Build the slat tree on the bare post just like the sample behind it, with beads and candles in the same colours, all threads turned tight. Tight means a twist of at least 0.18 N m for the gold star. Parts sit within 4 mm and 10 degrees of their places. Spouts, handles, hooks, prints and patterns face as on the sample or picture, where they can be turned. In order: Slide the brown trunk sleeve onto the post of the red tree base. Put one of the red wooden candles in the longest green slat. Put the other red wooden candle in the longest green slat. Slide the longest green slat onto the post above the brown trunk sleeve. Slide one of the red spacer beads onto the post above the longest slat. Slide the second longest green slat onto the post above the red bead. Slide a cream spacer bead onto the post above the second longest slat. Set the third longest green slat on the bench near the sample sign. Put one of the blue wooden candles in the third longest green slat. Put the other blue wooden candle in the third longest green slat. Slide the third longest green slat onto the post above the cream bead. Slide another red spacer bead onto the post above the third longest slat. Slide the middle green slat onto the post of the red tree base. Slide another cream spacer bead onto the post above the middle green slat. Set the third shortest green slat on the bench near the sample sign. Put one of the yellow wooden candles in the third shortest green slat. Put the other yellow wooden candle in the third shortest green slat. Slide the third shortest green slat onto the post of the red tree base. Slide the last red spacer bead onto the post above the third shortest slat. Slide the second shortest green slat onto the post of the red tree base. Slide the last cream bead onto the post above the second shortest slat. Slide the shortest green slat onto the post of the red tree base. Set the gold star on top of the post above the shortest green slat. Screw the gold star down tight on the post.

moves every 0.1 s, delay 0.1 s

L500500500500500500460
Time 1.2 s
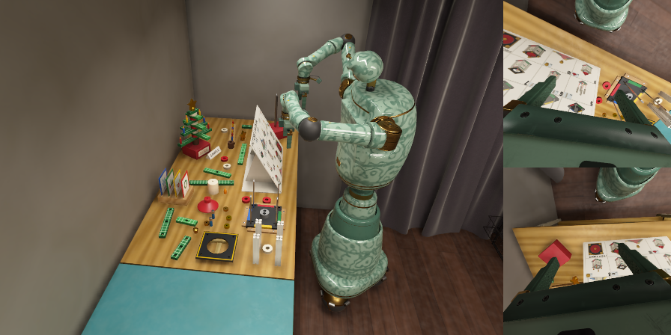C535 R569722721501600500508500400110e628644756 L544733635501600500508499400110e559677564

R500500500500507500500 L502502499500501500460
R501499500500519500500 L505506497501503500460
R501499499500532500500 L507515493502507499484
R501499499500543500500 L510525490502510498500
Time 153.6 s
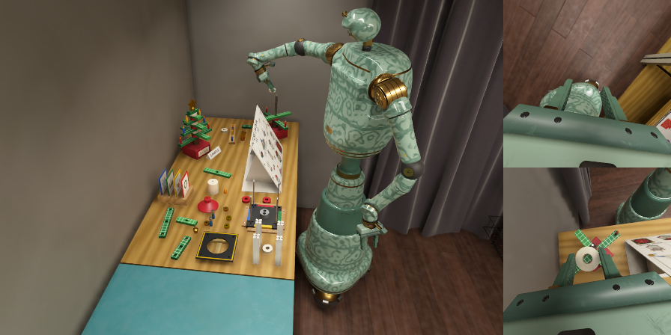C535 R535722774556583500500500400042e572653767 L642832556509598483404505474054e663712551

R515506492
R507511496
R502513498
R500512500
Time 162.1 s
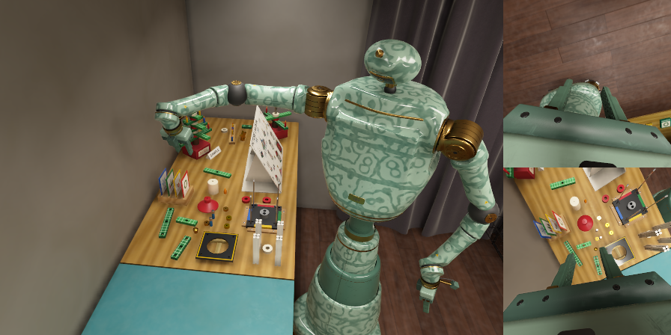C535 R434697545513593535594500466046e485644569 L683832475518598494447505416054e702712485

B521513523
B514508516
hold
hold
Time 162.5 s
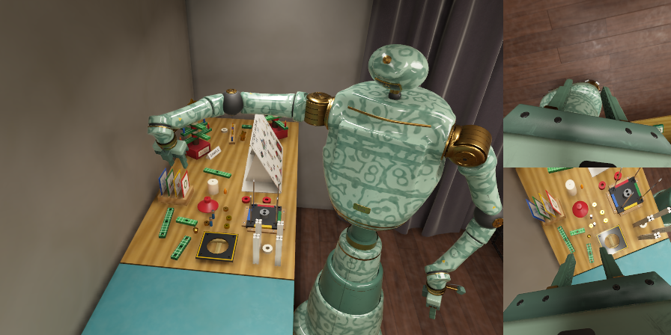C535 R433697528511592536596500470046e482644555 L685833471518598495451505413054e704712482

hold
hold
hold
hold
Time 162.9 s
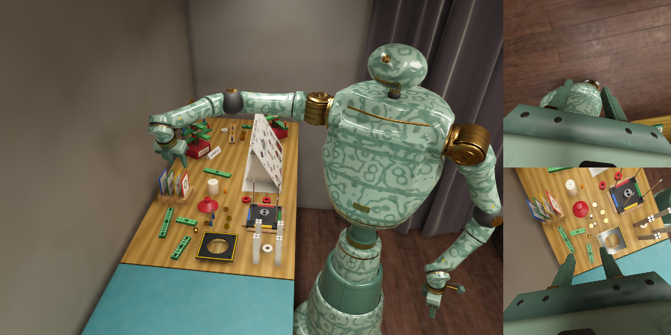C535 R433697529511593536595500470046e482644556 L685832471518598495451505413054e704712482

R500502501 L500501500
R500505502e500506500 L500505501e500505500
R500509500e500511500 L500509501e501510500
R500513499e499515500 L500513500e501514500
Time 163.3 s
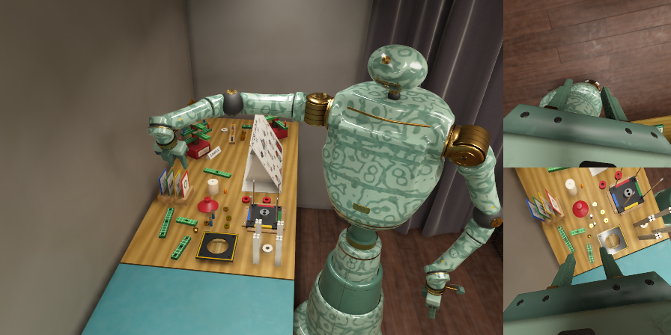C535 R433699529512593536595500470046e482646556 L685835471518598495451505413054e703714482

R500516499e499518500 L501516500e500516500
R500520500e499521501 L501520500e498519500
R500523501e499522501 L500524500e496522500
R500525500e499523501 L500525500e495524499
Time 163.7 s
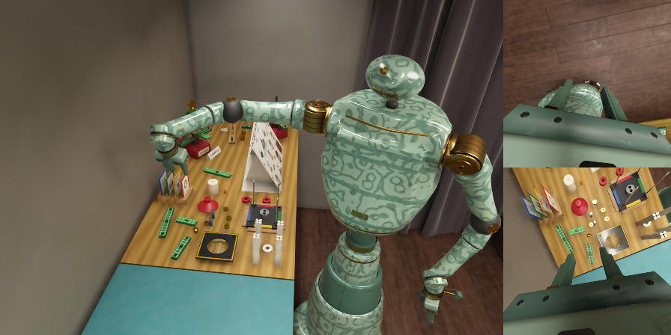C535 R433708529511593536595500470046e482655556 L686843471518598495451505413054e702723482

R500524500e499523500 L500524500e496523499
R500521500e499522500 L500521500e499521499
R501521500e499522501 L500521500e499521499
R501520500500500500500e499522501 L500520500e500520499
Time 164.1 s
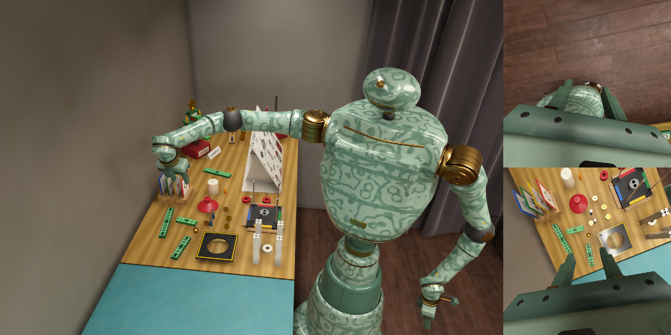C535 R433718529511593536595500470046e482665556 L685853471518598495451505413054e701732481

R500521500e499522500 L500520500e499520499
R500520500e499521500 L500519500e500519499
R500520500e499521500 L500520500e499520499
R500520500e499521501 L501520501e499520499
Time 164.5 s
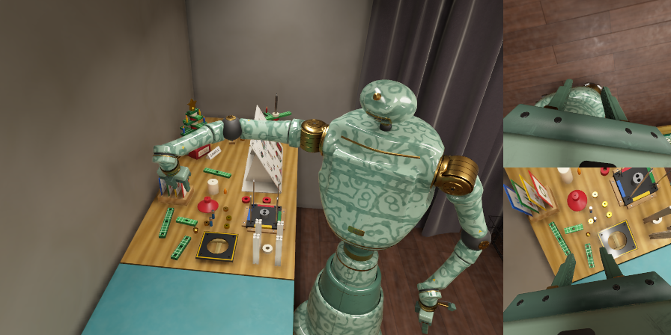C535 R433727529512593536595500470046e481674557 L685862472518598495451505413054e701740481

R500520500e499521501 L501520501e499520499
R500519500e499520501 L500519500e499519499
R501519500e499520501 L500519500e499519499
R501519500e499520501 L500519500501500500500e499519499
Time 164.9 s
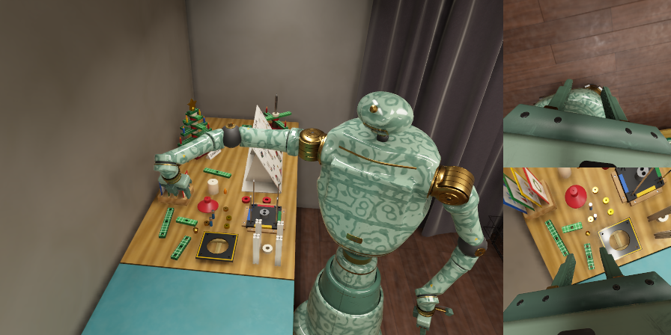C535 R433735529512593536595500470046e481683557 L686870472518598495451505413054e700748480

R500520501e498521500 L500520500e499520499
R500521500e498522500 L500521500e498521498
R500521500e498522500 L500521500e498520498
R500520500e498521500 L501520501e499520498
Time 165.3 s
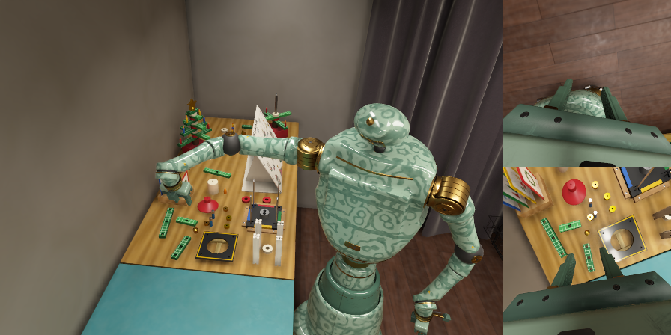C535 R433744529512593536595500470046e480692558 L686879472518598496451505413054e700757480

R500521500e498521500 L501520501e498520499
R501520500e499521500 L500520500e498519499
R501519500e499520501 L500519500e499519498
R500519501e499521500 L500519500e499520498
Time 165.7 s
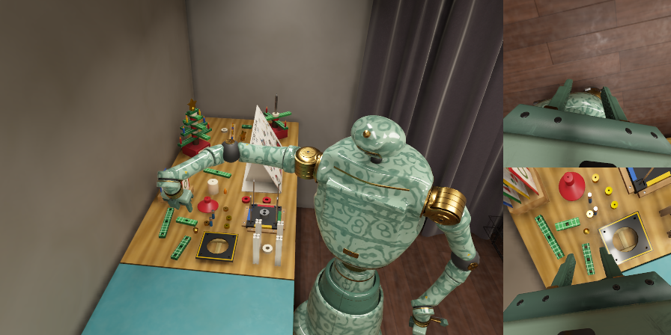C535 R433753529512593536595500470046e480700558 L686888472518598496451505413054e699765479

R500520501e498521500 L500520500e498520498
R500520500e498521500 L500520500e497520499
R500519500e499520500 L500520501e497519499
R501519501e499519500 L500519501e498519498
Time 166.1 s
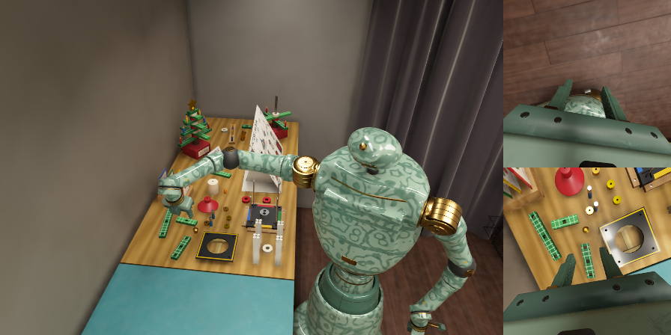C535 R433761529512593536595500470046e479709559 L686896472519598496451505413054e698774478

R501519500e499519500 L500519500e498519498
R500519500e499520500 L500520499e497519498
R500519500e499520500 L500520499e497519498
R501519501e499519501 L499519499e498519498
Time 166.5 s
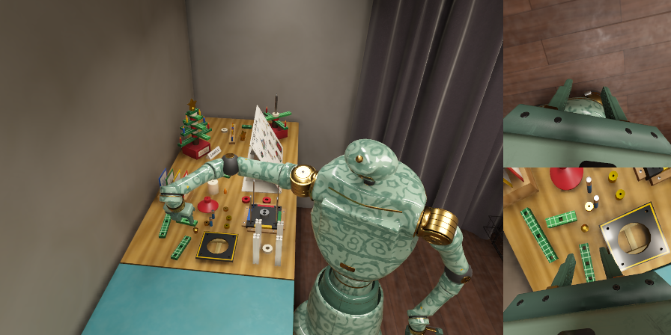C535 R433770529512593536595500470046e479718559 L686905472518598496451505413054e697782477

R501517500e499519501 L499518500e500518499
R500515501e499519501 L500515500499500500500e502517499
R500511501e499515500 L501512499e502513499
R501507501e500508501 L500508499e500508500
